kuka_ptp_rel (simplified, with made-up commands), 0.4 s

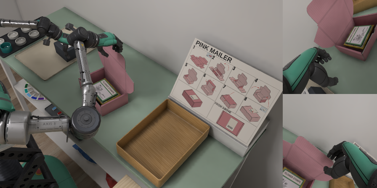R joints 80 30 -63 105 38 -84 56, 568 -28 1115, 24 4 -97, 96 14 24, 30, tips 15 25 124, 21 69 125, 4 70 125, -12 70 121, -28 72 110. L joints 45 70 -50 114 65 -48 11, 497 235 935, 7 -4 -100, -86 50 -8, 59, tips 15 -10 125, 21 -84 125, 4 -85 125, -13 -85 122, -27 -87 109. Torso joints 292. Base. Camera 127 -915 1947, 37 55 -75, 83 -56 0

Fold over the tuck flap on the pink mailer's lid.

R: PTP_REL {A1 2.49, A2 -7.93, A3 -1.17, A4 -9.77, A5 -2.26, A6 -0.35, A7 0.24}
R: GRIP(30.0)
L: PTP_REL {A1 0.08, A2 -0.13, A3 -0.02, A4 0.10, A5 -0.23, A6 -0.19, A7 0.21}
L: GRIP(59.3)
